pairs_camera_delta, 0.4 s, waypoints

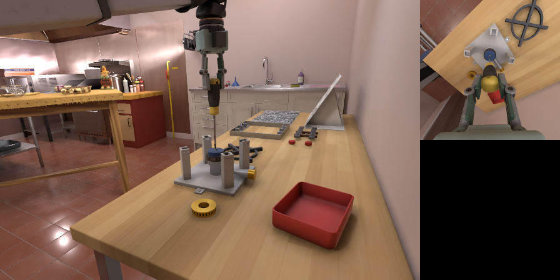R 10 -154 634, 4 96 28, 87 -17 46, 32. Base. Camera 311, -4 -96 -28

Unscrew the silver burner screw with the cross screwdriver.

position x=-1 y=+4 z=+2 rotation rx=-1.6 ry=-38.6 rz=-11.6 grip=-32 | base forward=+0 left=+0 turn_left=+0.0
